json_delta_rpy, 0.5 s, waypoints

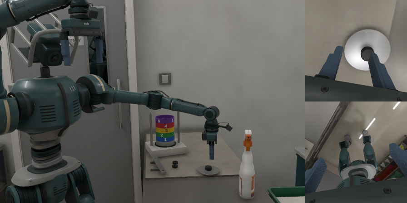R 408 -84 572, 0 0 -100, 0 -100 0, 110. L 493 561 82, 0 0 -100, 50 -86 0, 46. Base. Camera 1142 -636 601, -64 75 -18, 77 64 -3

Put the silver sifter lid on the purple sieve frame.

{"right": {"position": {"x": 0.0, "y": 0.8, "z": -0.2}}, "left": {"position": {"x": -0.1, "y": 0.4, "z": -0.3}}, "base": {"forward": 2.7, "left": -35.4, "turn_left": 0.1}}
